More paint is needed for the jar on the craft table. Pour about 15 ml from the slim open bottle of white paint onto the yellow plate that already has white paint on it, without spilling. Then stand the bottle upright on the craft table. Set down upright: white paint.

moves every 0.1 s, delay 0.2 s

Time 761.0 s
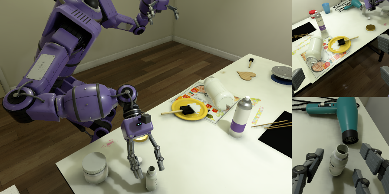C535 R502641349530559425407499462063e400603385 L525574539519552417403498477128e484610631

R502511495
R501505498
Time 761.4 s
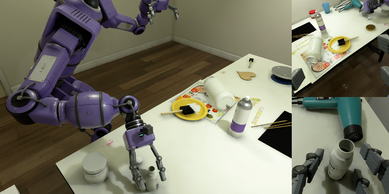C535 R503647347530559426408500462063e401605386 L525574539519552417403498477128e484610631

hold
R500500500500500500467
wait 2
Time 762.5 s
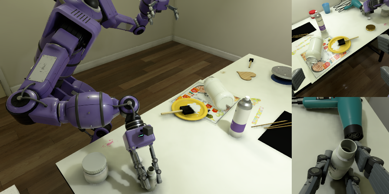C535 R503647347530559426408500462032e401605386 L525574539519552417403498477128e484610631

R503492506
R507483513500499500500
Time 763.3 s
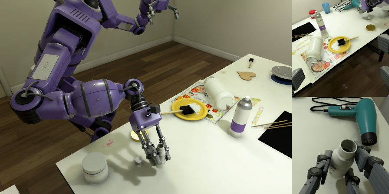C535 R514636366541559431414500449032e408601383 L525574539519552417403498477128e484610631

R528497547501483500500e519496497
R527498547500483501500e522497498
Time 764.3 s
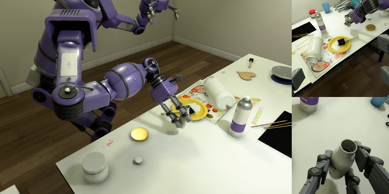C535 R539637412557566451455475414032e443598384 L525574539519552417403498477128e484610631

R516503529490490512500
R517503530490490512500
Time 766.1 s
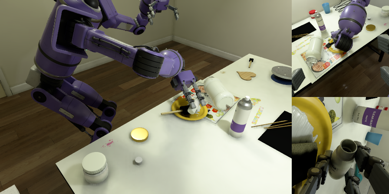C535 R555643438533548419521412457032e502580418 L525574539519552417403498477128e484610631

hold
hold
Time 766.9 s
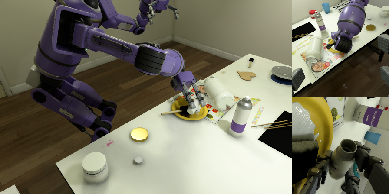C535 R555643438530542415528410465032e506575424 L525574539519552417403498477128e484610631

R500498501492501506500
hold
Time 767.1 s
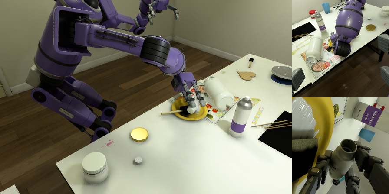C535 R555643438527535410534409475032e510572431 L525574539519552417403498477128e484610631

R500500499
hold
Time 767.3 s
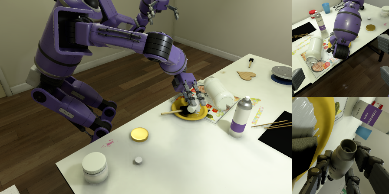C535 R555643438526533409535409477032e510571433 L525574539519552417403498477128e484610631

hold
R500500501
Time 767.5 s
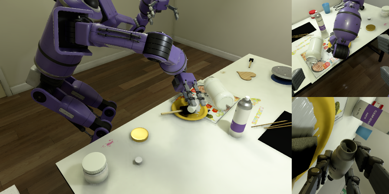C535 R555643438526534409535409477032e510571433 L525574539519552417403498477128e484610632

hold
R500500500498500501500e502497504
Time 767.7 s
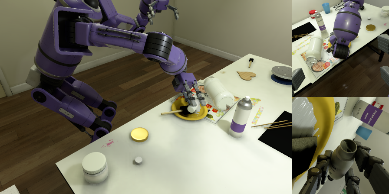C535 R555643438526534410535410477032e510571433 L525574539519552417403498477128e484610631

R500499500497500502500e504495509
R501498501497500501500e503496507
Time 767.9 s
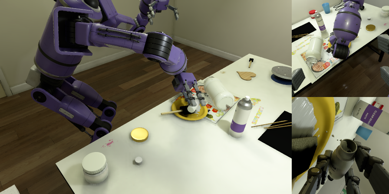C535 R555643438526533409536409478032e511571433 L525574539519552417403498477128e484610631

hold
hold
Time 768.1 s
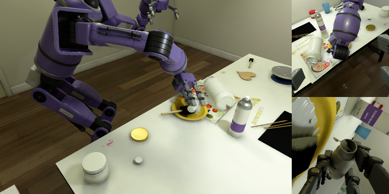C535 R555642438526531408537409480032e512570435 L525574539519552417403498477128e484610631

hold
R500500500
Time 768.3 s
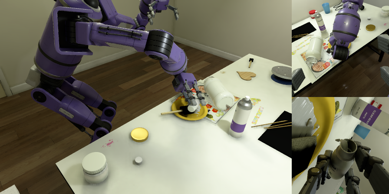C535 R555642438526531408537409480032e512570435 L525574539519552417403498477128e484610631

hold
hold
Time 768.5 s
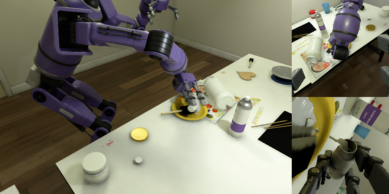C535 R555642438526531408537409480032e512570435 L525574539519552417403498477128e484610631

R500499500499500502500
R500499500497500503500e503496507
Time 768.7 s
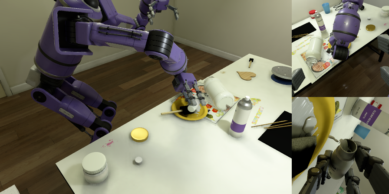C535 R555642438526531408537409480032e512570435 L525574539519552417403498477128e484610631

R500499501
hold
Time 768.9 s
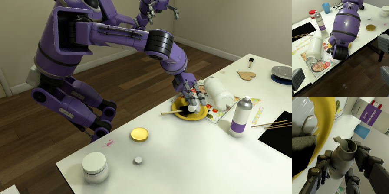C535 R555642438525529408539410482032e512570437 L525574539519552417403498477128e484610631

hold
hold
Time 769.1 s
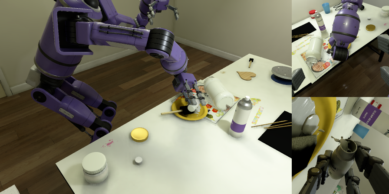C535 R555642438525529408539410482032e512569437 L525574539519552417403498477128e484610631

hold
hold
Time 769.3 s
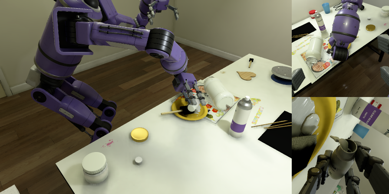C535 R555642438525529408539410482032e512569437 L525574539519552417403498477128e484610631

R500499500498500501500e502498505
R500497500496500502500e504496510
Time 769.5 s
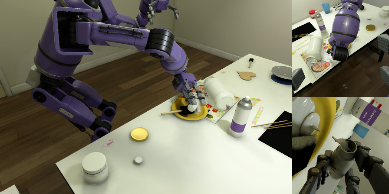C535 R555642438525529408539410482032e512569437 L525574539519552417403498477128e484610631

hold
hold
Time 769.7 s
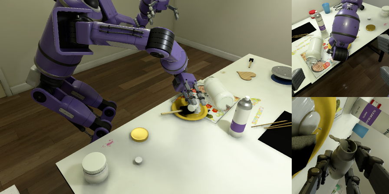C535 R555641438524527407541410485032e513568439 L525574539519552417403498477128e484610631

hold
hold
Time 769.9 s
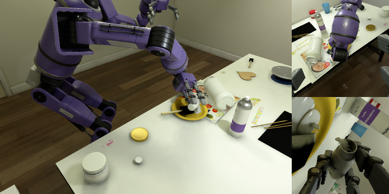C535 R555641438524526407541410486032e513568440 L525574539519552417403498477128e484610631

hold
R500499500499500501500
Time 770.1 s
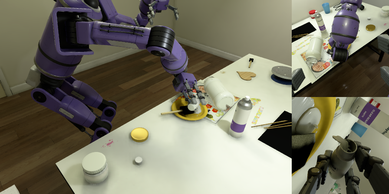C535 R555641438524526407541410485032e513568440 L525574539519552417403498477128e484610631

R500498500498500502500
hold
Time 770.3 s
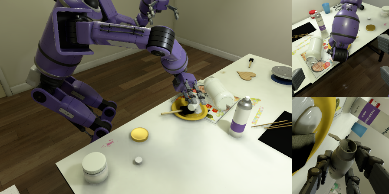C535 R555641438524526406541410486032e513568440 L525574539519552417403498477128e484610631

hold
hold
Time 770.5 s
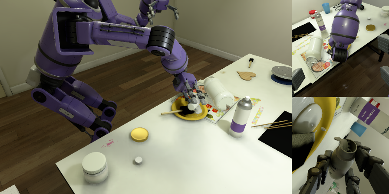C535 R555641438524525406542410487032e514568440 L525574539519552417403498477128e484610631

hold
hold
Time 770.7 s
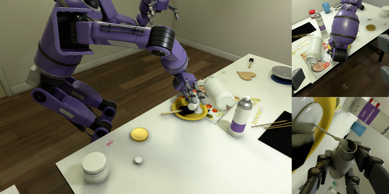C535 R555641438524525406542410487032e514568440 L525574539519552417403498477128e484610631

hold
hold
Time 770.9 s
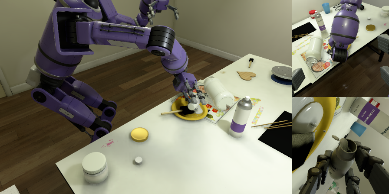C535 R555641438524525406542410487032e514568440 L525574539519552417403498477128e484610631

hold
hold
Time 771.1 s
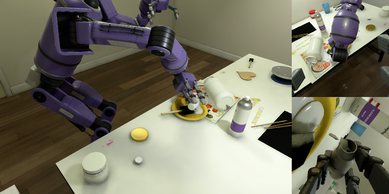C535 R555641438524525406542410487032e514568440 L525574539519552417403498477128e484610631

hold
hold
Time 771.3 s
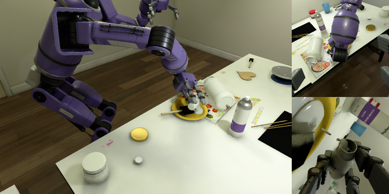C535 R555641438524525406542410487032e514568440 L525574539519552417403498477128e484610631

hold
hold
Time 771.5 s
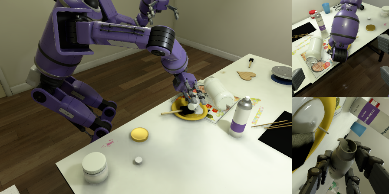C535 R555641438524525406542410487032e514568440 L525574539519552417403498477128e484610631

R500500500501500499500e501496503
R500501500506500496500e499489498
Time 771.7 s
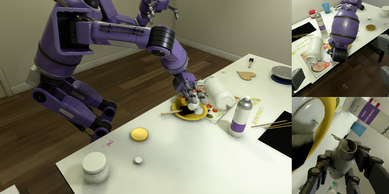C535 R555641438524525406542410487032e514568440 L525574539519552417403498477128e484610631

R499501499512500492500e495482489
R498502498515500490500
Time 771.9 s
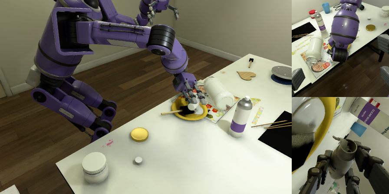C535 R555641438525528407540410484032e514566440 L525574539519552417403498477128e484610631

R499502499516500489500
R500503499515500490500
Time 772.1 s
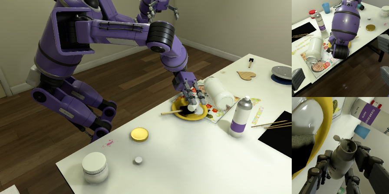C535 R555641438527536411533409473032e512562436 L525574539519552417403498477128e484610631

R500502500515500490500
R500501501515500490500
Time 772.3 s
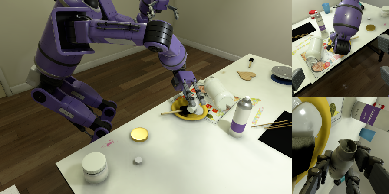C535 R555642438530544415526411463032e509561431 L525574539519552417403498477128e484610631

R501499501515500490500
R501497500515500490500e484488477
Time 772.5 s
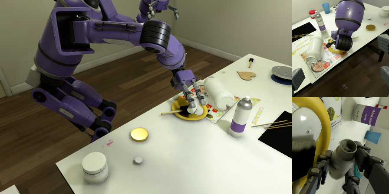C535 R555642438534551421519414453032e506559426 L525574539519552416403498477128e484610631

R501494500515500490500
R500493499515500490500
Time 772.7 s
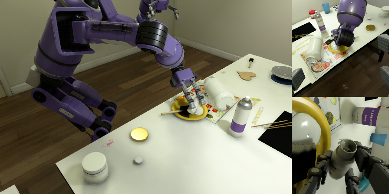C535 R555642438538557427512419443032e503557421 L525574539519552416403498477128e484610631

R498494495515501489500e475498469
R496495488515502489500e469501465
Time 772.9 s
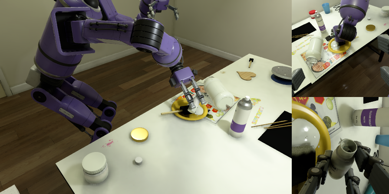C535 R555640438543562434506425434032e499555415 L525574539519552416403498477128e484610631

R494495482515502490500e464498465
R492495479514502490500e462494468
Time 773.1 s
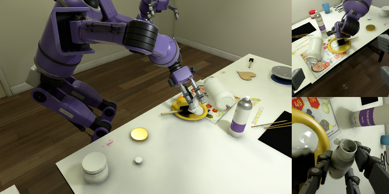C535 R554639436547565441499433426032e492555408 L525574539519552416403498477128e484610631

R492495479514503489500
R492495479514503489500
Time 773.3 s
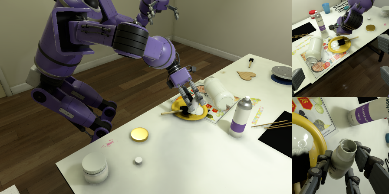C535 R552638431551568447493442419032e484554401 L525574539519552416403498477128e484610631

R492496478514503489500
R492497477514503489500
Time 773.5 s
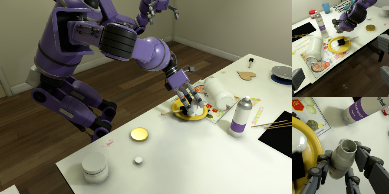C535 R551637427556568453486452413032e475553395 L525574539519552416403498477128e484610631

R493498477514503489500
R493500476514504489500
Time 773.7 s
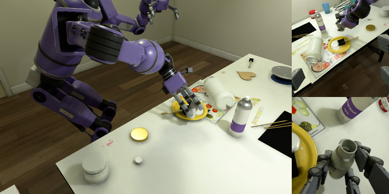C535 R549636421561568459480463409032e465553390 L525574539519552416403498477128e484610631

R493501475514504488500
R492503474513504488500
